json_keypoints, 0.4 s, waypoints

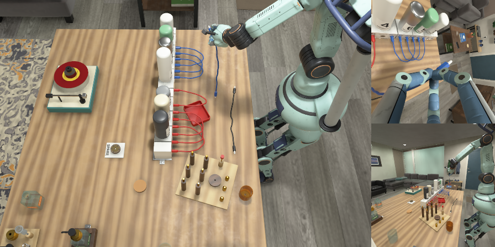R 411 -133 383, 34 -67 -66, -62 -69 38, 0, tips 0 -7 146, 4 2 141, -7 6 146. Base. Camera 525 941 1469, 0 -50 -87, -100 0 0
{"arm": {"points": [369.9, -52.7, 462.1, 416.8, -126.2, 379.0, 404.4, -139.9, 386.6], "thumb": [0.0, -7.2, 145.6], "index": [3.8, 1.6, 141.1], "middle": [-7.5, 6.1, 145.8]}, "base": [0.0, 0.0, 0.000]}

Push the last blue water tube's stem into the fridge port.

{"arm": {"points": [369.4, -53.4, 462.6, 416.4, -126.8, 379.5, 404.0, -140.5, 387.0], "thumb": [0.0, 5.4, 137.8], "index": [-2.2, -1.5, 138.3], "middle": [6.6, -3.9, 134.3]}, "base": [-3.6, -8.3, 0.001]}
